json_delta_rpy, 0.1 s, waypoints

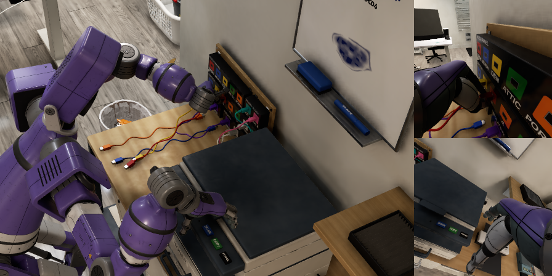R 338 -481 459, 0 0 -100, 100 0 0, 96, tips 15 -12 123, 21 106 124, 4 106 125, -13 107 122. L 690 219 167, 57 11 -81, 3 -99 -12, 2, tips 15 -36 124, 16 -60 125, 7 -45 62, -10 -44 55. Base. Camera -61 -1308 1675, 30 64 -71, 92 -38 4

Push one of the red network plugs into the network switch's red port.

{"right": {"position": {"x": 2.2, "y": 0.4, "z": -0.6}}, "left": {"position": {"x": 8.9, "y": -0.7, "z": -0.1}, "rotation": {"roll": -0.1, "pitch": -0.4, "yaw": -0.4}, "grip": 0.00, "thumb": {"thumb_x": 4.0, "thumb_y": -33.0, "thumb_z": -16.0}, "index": {"index_x": 7.6, "index_y": 34.5, "index_z": -17.9}, "middle": {"middle_x": 0.0, "middle_y": -0.1, "middle_z": 0.0}, "ring": {"ring_x": 0.0, "ring_y": -0.1, "ring_z": 0.0}}, "base": {"forward": 0.6, "left": -0.4, "turn_left": 0.0}}
